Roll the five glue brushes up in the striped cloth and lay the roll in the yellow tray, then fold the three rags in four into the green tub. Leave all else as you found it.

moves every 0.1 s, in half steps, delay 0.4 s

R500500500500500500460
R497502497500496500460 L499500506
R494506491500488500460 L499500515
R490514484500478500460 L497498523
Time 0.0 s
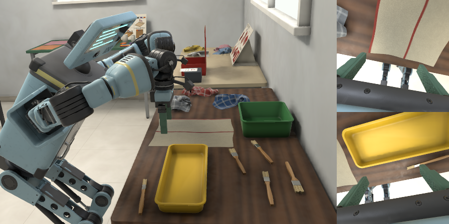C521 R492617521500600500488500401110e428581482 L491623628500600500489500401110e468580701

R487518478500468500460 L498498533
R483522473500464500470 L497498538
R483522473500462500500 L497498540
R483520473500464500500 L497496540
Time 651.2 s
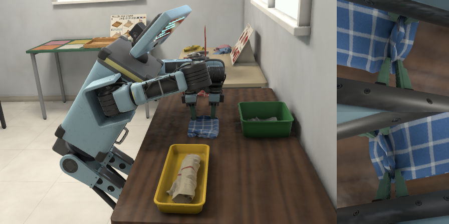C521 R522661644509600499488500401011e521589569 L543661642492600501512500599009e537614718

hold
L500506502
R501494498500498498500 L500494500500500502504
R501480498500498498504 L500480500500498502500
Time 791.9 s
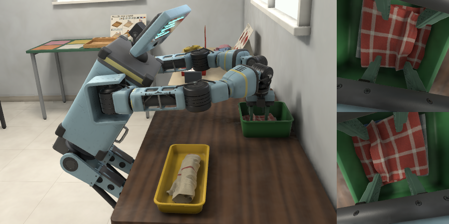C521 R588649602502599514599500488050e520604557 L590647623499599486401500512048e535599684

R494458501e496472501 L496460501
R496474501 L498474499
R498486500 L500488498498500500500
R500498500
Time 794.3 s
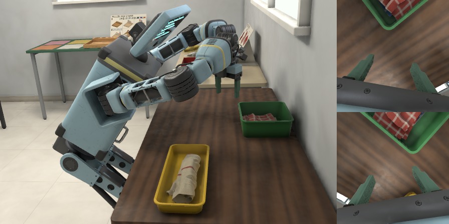C521 R552617594502600505567502426080e506585534 L558617649501600495418498443079e528574721

R457496494499520502500 L462494530502480501500e484494528
R477498497499510502500 L481496515
hold
L500500500500500502500
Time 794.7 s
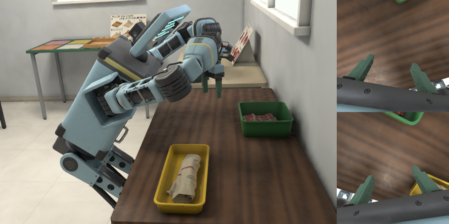C521 R536615592501600501546500411080e500582527 L544615661501600499435500424079e523572733

hold
hold
hold
R500500500
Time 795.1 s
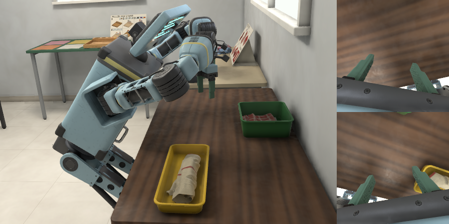C521 R532615591500600500540500408080e497581525 L540615663500600500440500420079e520571738

hold
hold
hold
hold
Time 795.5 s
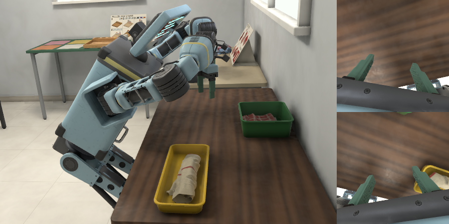C521 R532615591500600500540500408080e498581525 L540614663500600500440500420079e520571737

hold
hold
hold
hold
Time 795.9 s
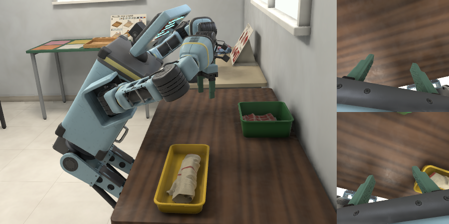C521 R532615591500600500540500408080e498581525 L540614663500600500440500420079e520571737

done
